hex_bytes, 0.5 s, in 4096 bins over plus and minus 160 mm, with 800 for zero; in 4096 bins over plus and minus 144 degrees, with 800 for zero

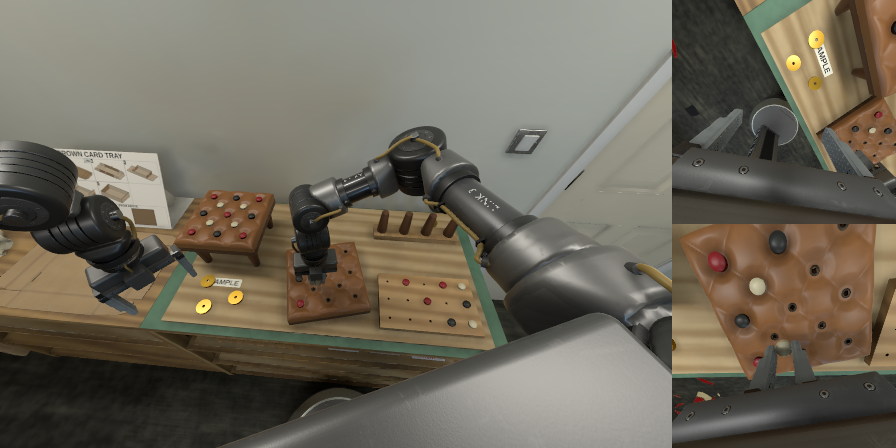R -54 626 331, 0 100 0, 99 0 12, 22. L -367 462 223, 0 100 0, 71 0 70, 110. Base. Head -16 49. Camera 746, 0 75 66, 100 0 0

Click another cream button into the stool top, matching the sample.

81076E8C7800800800FFF800800800800800800000800800800800800
